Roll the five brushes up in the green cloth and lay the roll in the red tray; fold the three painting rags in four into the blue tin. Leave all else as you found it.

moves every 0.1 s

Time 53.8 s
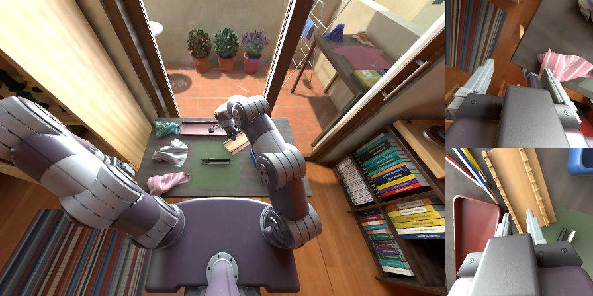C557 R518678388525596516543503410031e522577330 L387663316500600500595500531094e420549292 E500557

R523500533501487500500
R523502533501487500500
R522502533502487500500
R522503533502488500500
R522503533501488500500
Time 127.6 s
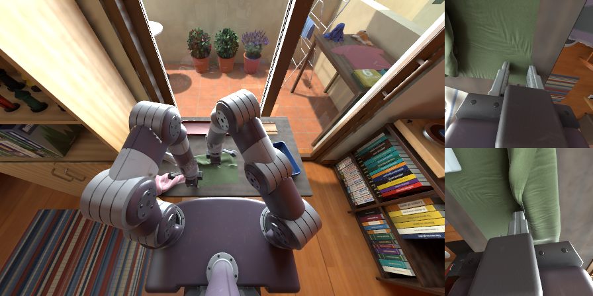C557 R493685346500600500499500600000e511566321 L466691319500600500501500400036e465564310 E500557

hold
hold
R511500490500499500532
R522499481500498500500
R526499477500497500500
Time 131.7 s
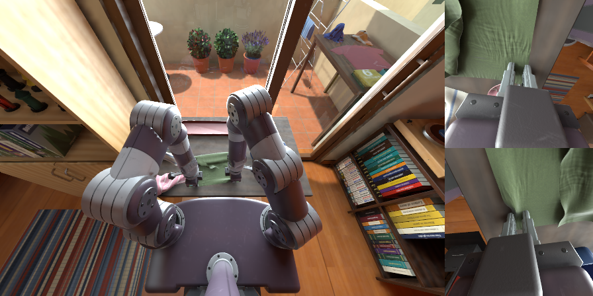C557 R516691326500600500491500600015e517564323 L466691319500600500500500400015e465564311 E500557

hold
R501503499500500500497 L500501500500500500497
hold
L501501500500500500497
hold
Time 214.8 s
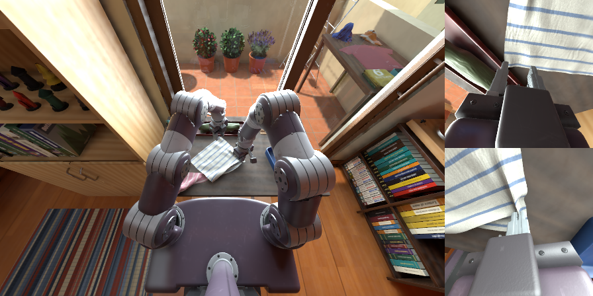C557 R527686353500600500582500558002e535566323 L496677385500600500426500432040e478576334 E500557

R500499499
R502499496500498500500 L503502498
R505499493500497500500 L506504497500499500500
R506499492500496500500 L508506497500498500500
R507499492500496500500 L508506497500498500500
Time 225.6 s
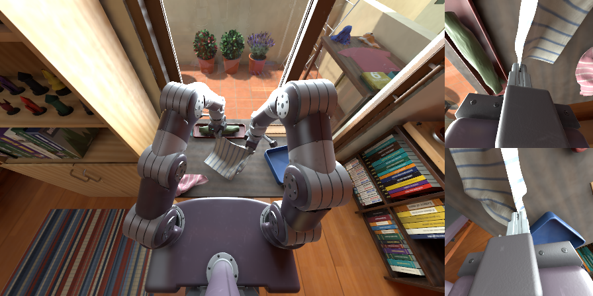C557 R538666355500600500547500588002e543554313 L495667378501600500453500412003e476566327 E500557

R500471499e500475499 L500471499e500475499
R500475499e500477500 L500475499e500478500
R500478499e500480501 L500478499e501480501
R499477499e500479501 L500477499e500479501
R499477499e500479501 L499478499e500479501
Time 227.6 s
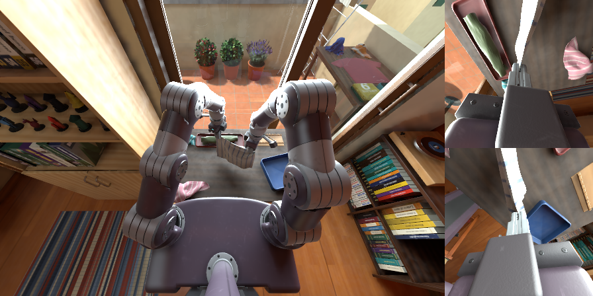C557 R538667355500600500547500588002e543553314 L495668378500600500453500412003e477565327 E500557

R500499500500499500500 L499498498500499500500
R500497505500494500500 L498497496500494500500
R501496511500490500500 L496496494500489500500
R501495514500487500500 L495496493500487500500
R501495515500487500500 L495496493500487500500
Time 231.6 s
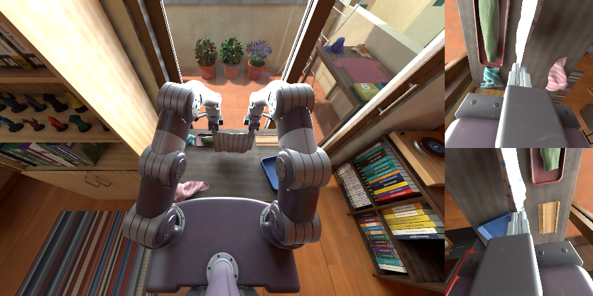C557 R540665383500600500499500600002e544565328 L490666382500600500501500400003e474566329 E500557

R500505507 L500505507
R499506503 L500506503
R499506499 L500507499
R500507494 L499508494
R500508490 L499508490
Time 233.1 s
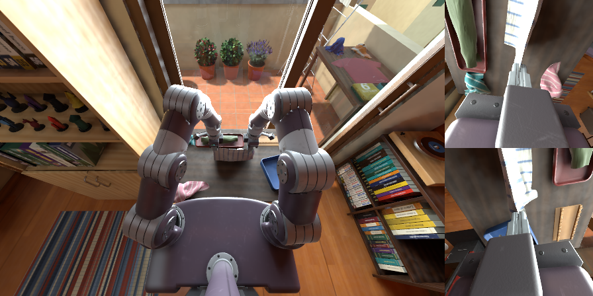C557 R540682366500600500499500600002e543567327 L490683366499600500501500400003e477568328 E500557

R499513480 L499513479
R499514479 L499514480
R500514480 L499515480
R500515480 L500515480
R500515479 L500516479
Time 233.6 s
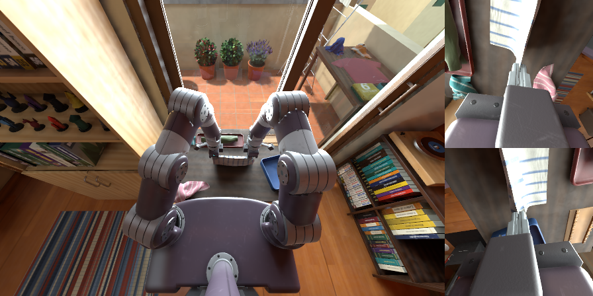C557 R540690356500600500499500600002e543569327 L490691356499600500500500400003e479570328 E500557

R499515479 L500516480
R500515479 L499516479
R500515480 L500515480
R500515481 L500514481
R500513484 L500513484
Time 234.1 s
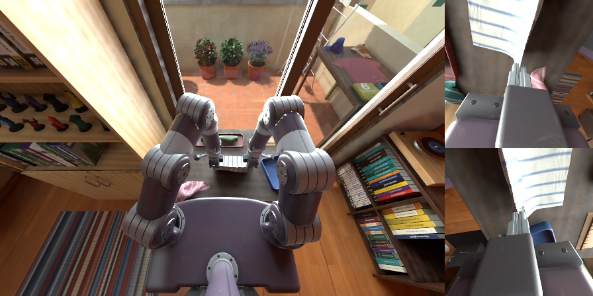C557 R540699347500600500499500600002e542574327 L490699346499600500501500400003e483574329 E500557

R500508489 L499509488
R499504493 L499504493
R499501496
L500500498
hold
hold
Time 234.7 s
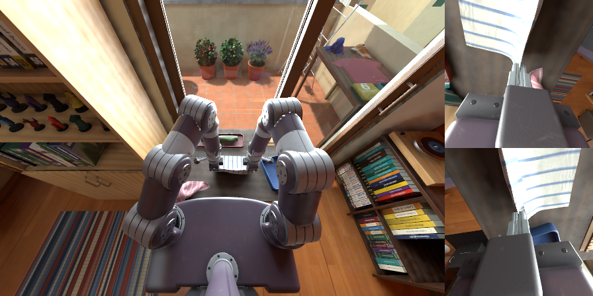C557 R539700344500600500499500600002e542575328 L490702343499600500501500400003e484576329 E500557

hold
R502501505 L500500505
R504502511 L501502511
R506503513 L501503513
R506502513 L502502514
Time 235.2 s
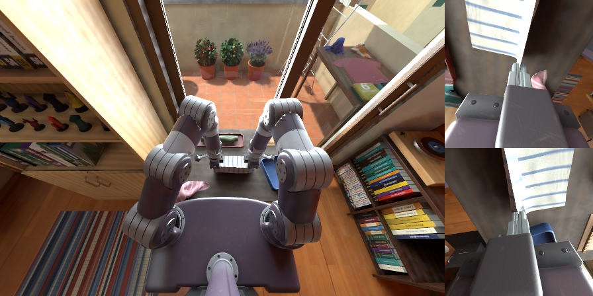C557 R541702349499600500499500600002e543577329 L491703348499600500501500400003e484578330 E500557

R506503513 L502502513
R505503513 L501503513
R505505514 L501505514
R504507514 L500507514
R504508515 L500508515
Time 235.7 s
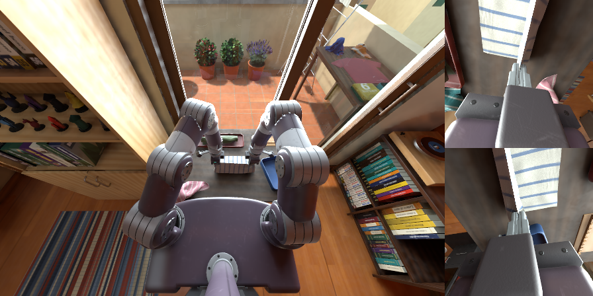C557 R544705356499600500499500600002e545581332 L491706356500600500501500400003e483582333 E500557

R505508515 L500508515
R505508514 L500509514
R505509513 L500509513
R504510512 L499510512
R503511511 L499510511
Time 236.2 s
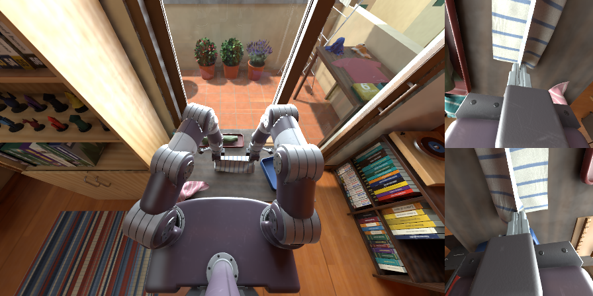C557 R546710364499600500499500600002e547588336 L492711363500600500501500400003e482589336 E500557

R503511510 L498511510
R503510510 L498511510
R503510509 L498511509
R502510508 L499510508
R501509506 L499509506
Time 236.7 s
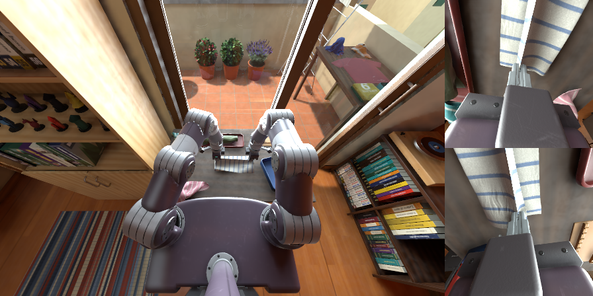C557 R547716369499600500499500600002e548595338 L492717368500600500501500400003e482596338 E500557

R501508504 L499508504
R501508503 L499507502
R501507502 L499507502
R500507502 L499507501
R500506502 L499507502
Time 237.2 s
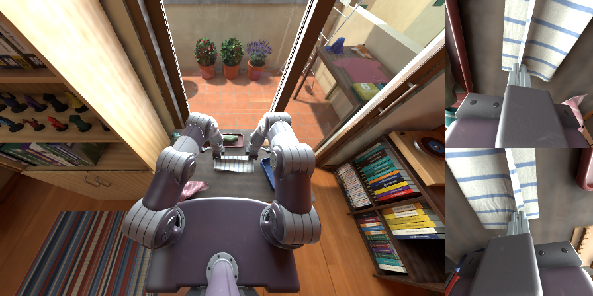C557 R547720371499600500499500600002e548600340 L493721370500600500501500400003e482601339 E500557

R500504501
L498501499
hold
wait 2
R501500500 L498502497
R501500501 L498503494
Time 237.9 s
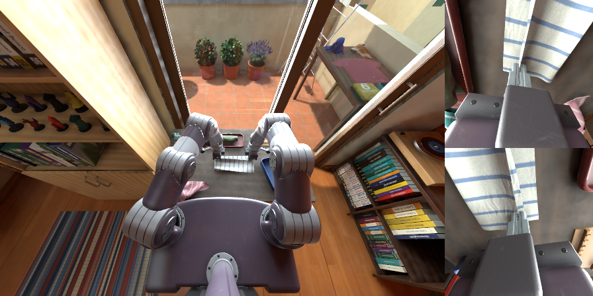C557 R547721372499600500499500600002e548602340 L492722371500600500501500400003e482602340 E500557

R501501501 L498503493
R501501501 L498503493
R501501501 L498502493
R501501501 L498501493
hold
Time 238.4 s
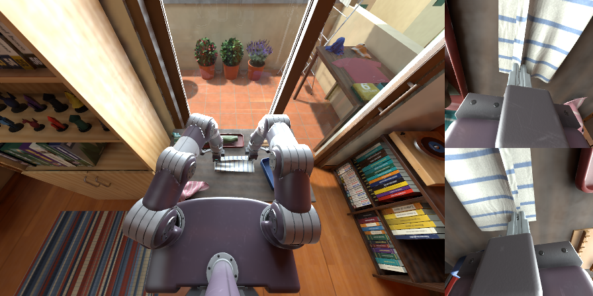C557 R547722373499600500499500600002e548603340 L492723368500600500501500400003e482602339 E500557

hold
hold
R501499499500500499528 L498500498500500500533
hold
R500499499
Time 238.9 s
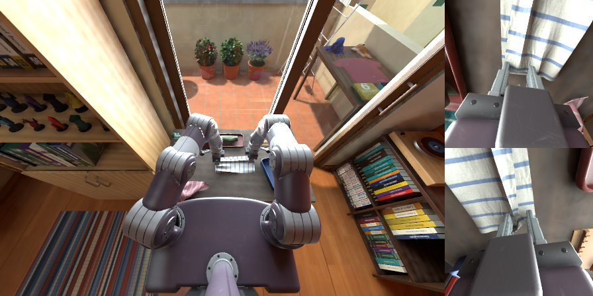C557 R547722373500600500499500600030e548603340 L492723367500600500501500400036e482603339 E500557

hold
hold
hold
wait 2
R500495499 L499494499
R500490499 L498489500
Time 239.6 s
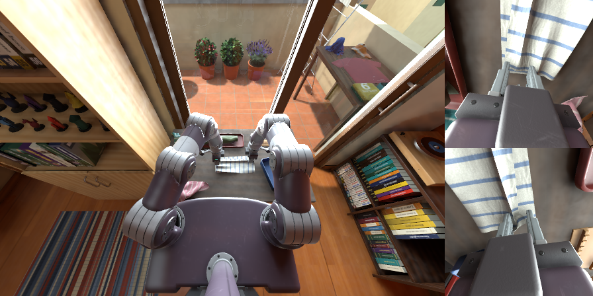C557 R547721373500600500499500600030e548603340 L492722367500600500501500400036e482602339 E500557

R500487499 L497486500
R499486497 L496485499
R497483495 L493483496
R495481492 L490481494
R494479491 L488479493
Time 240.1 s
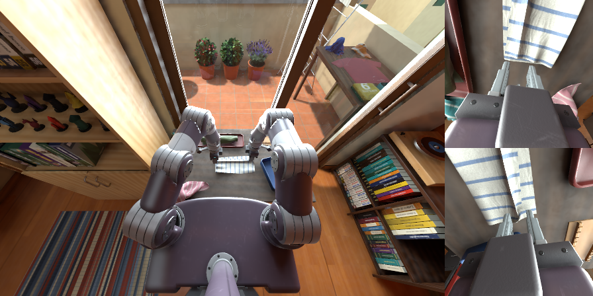C557 R546713371500600500499500600030e547595339 L488714366500600501501501400036e480594338 E500557

R493478489 L488478493
R493479489 L488479493
R494482491 L489482493
R496487494 L493487495
R498492496 L496493497
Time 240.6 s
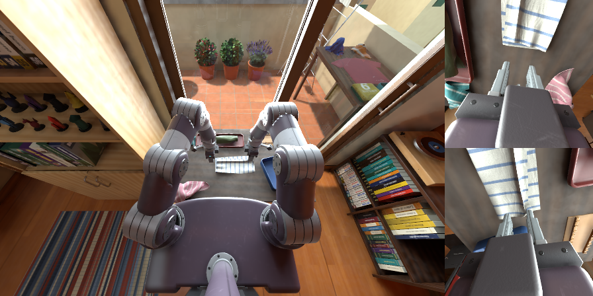C557 R544704367500600500499500600030e545585335 L484705364500600501501501400036e476584337 E500557

L498497499
hold
L500499499
hold
R499499499500501500520 L498498497500500500540
R496500498500508500500 L491496491500500500540
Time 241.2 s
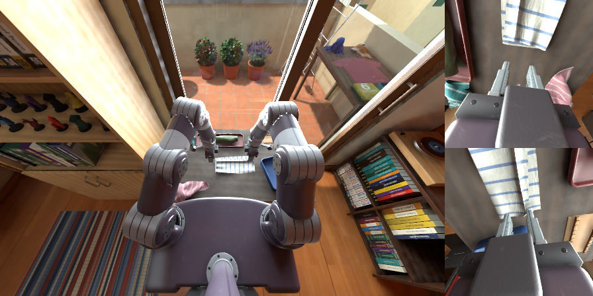C557 R543704367500600500500500600034e545584335 L483704363500600500501500400043e475583336 E500557

R492500498500515500500 L483493485500500500540
R490500497500518500500 L478492483500500500520
R490500497500519500500 L478492481
R490500497500519500500 L478492481
R490500497500519500500 L478492481
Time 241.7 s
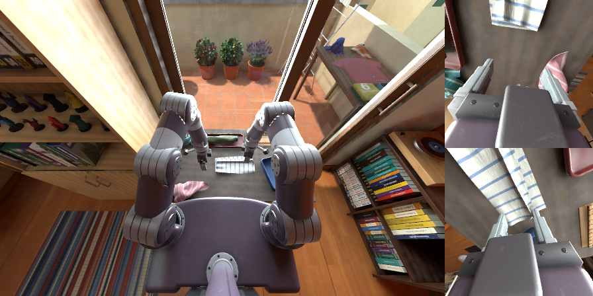C557 R539705366500600500531500595050e542585335 L473701355500600500501500400094e469576334 E500557

R490500497500519500500 L478492482
R491500498500519500500 L479491482
R491500498500519500500 L479491481
R491500498500519500500 L478492481
R491500497500519500500 L478492481
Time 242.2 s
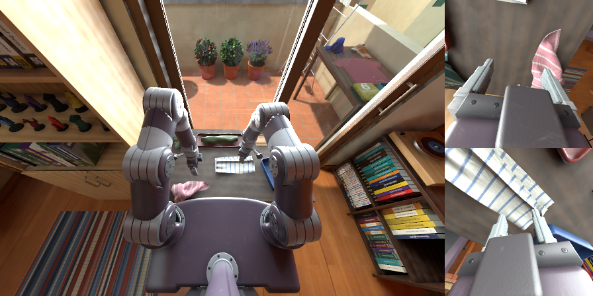C557 R534705365500600500562500579050e539585335 L462697345500600500501500400094e461571332 E500557

R490500497500519500500 L479492481
R490500497500519500500 L479492481
R491500498501519500500 L479492481
R491500498501519500500 L479491481
R491501497500519500500 L479491482
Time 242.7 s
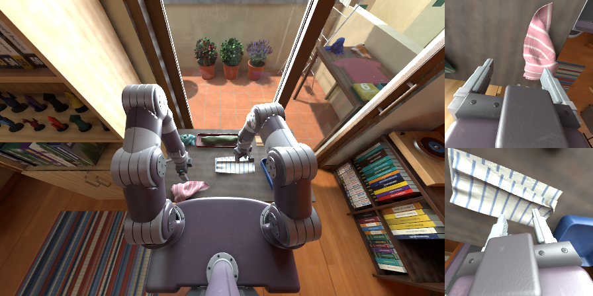C557 R529706364500600500585500553050e535585334 L451693336500600500501500400094e451566328 E500557

R491501497500518500500 L478492482
R491500497500519500500 L479492482500500501500
R491500497500519500500 L481492483
R491500497500519500500 L483493485
R492500498500517500500 L488495489
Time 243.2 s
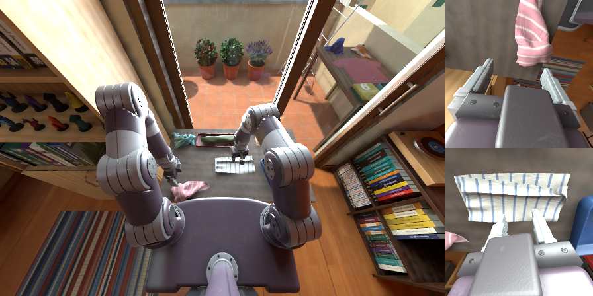C557 R524706363500600500598500521050e532586334 L441689327500600500500500400094e442562323 E500557

R493500498500515500500 L494497494
R495500498500510500500 L498498497
R498500499500506500500 Le506503478
hold
hold
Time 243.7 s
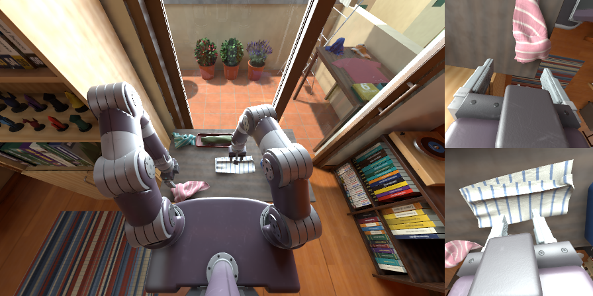C557 R522706363500600500600500504050e530587333 L439688326500600500501500400094e440561322 E500557

hold
hold
R501499499
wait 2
R501506499
R501513500
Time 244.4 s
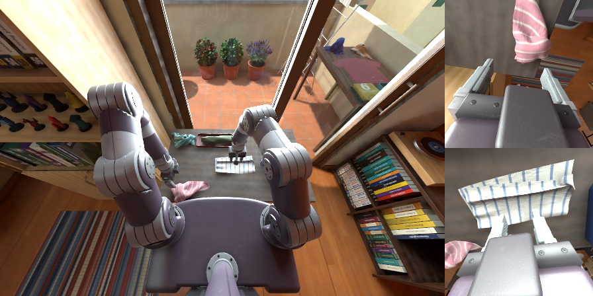C557 R522708363500600500600500504050e530587334 L439688326500600500501500400094e440561322 E500557

R501516501
R500516500
R500516500
R500516500
R500515500
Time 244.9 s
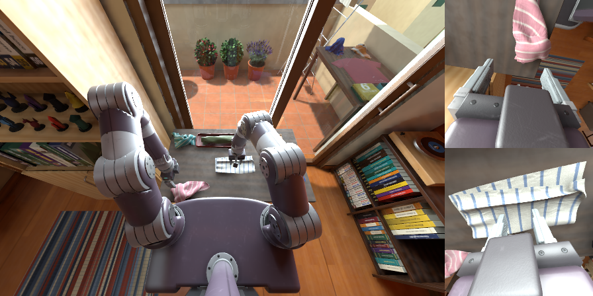C557 R522717363500600500600500504050e530596336 L439688326500600500501500400094e440561322 E500557

R500513500
R500510500
R500508500
R501506499
R501504499
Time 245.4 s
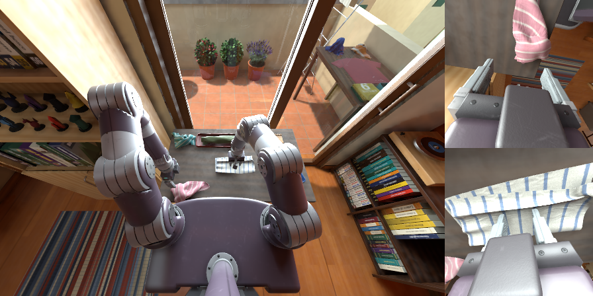C557 R522722364500600500600500504050e529601337 L439688326500600500501500400094e440561322 E500557

R501503499
R500503499
R500502499
R500502500
hold
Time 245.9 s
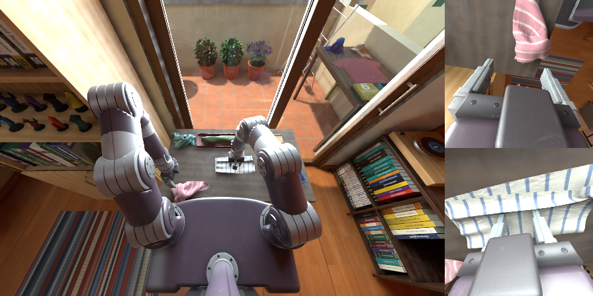C557 R522724364500600500600500504050e529603337 L439688326500600500501500400094e440561322 E500557

hold
R501500499
hold
hold
hold
R501501499
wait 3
R501501499500500500497
hold
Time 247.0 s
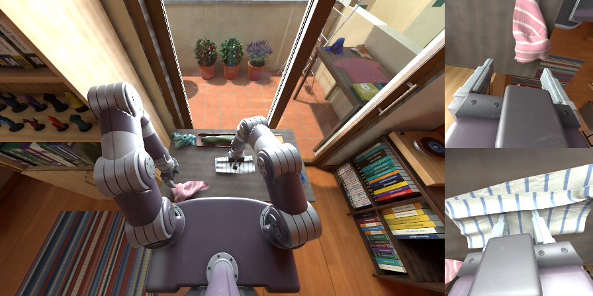C557 R522724364500600500600500504047e529603337 L439688326500600500501500400094e440561322 E500557

R501501499500500500497
hold
R501501499500500500497
hold
R501501499500500500497
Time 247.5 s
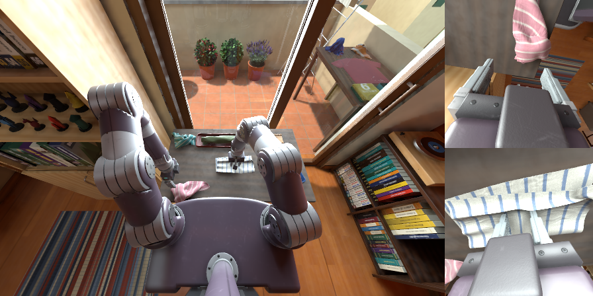C557 R522724364500600500600500504039e530603337 L439688326500600500501500400094e440561322 E500557

hold
R500501499500500500497
hold
R501501499500500500497
hold
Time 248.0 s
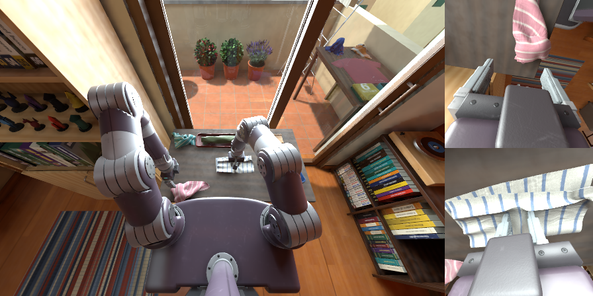C557 R522724364500600500600500504034e529603337 L439688326500600500501500400094e440561322 E500557

R501501498500500500497
hold
R501501499500500500497
hold
R501501499500500500497
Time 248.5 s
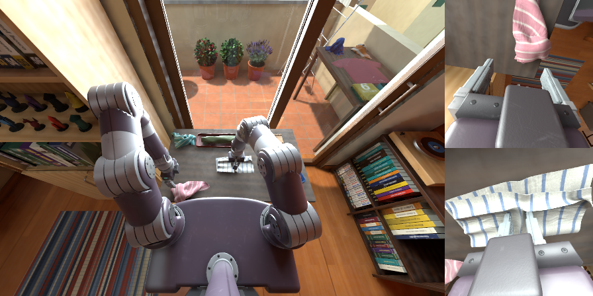C557 R522724364500600500600500504026e530603337 L439688326500600500501500400094e440561322 E500557

hold
R500501498500500500497
hold
R501501499500500500497
hold
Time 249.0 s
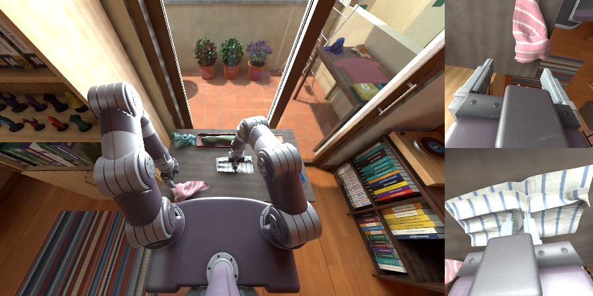C557 R522724364500600500600500504020e529603337 L439688326500600500501500400094e440561322 E500557

R501501499500500500497
hold
R501501498500500500497
hold
R500501499499500500497
